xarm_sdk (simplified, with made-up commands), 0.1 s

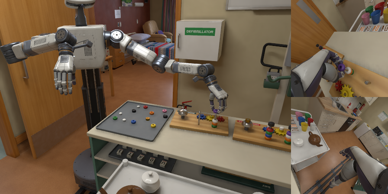R 625 20 328, 0 0 -100, 100 0 0, 96, tips 15 -12 123, 21 106 124, 4 106 125, -13 107 122, -28 104 102. L 560 736 128, 0 0 -100, -88 -48 0, 21, tips 15 -29 124, 24 -66 125, 6 -64 125, -11 -43 56, -22 -42 50. Base. Camera 1531 250 640, -92 10 -39, 12 99 -2
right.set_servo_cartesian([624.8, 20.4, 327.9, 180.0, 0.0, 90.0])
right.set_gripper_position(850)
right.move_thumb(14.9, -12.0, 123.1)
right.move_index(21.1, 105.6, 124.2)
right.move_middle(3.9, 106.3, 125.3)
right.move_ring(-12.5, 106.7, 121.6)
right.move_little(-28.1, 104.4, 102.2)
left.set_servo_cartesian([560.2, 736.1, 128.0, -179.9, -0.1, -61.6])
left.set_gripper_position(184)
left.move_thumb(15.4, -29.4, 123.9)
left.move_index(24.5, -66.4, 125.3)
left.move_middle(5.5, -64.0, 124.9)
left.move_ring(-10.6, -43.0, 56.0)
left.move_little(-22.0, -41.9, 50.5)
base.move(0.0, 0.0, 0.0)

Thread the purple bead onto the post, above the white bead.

right.set_servo_cartesian([624.9, 20.4, 327.9, 180.0, 0.0, 90.0])
left.set_servo_cartesian([560.4, 737.5, 127.0, -179.9, -0.1, -61.6])
left.set_gripper_position(55)
left.move_thumb(15.4, -38.4, 121.9)
left.move_index(23.5, -59.4, 124.3)
left.move_middle(6.3, -59.9, 123.8)
left.move_ring(-9.9, -42.4, 55.9)
left.move_little(-21.2, -41.1, 50.9)
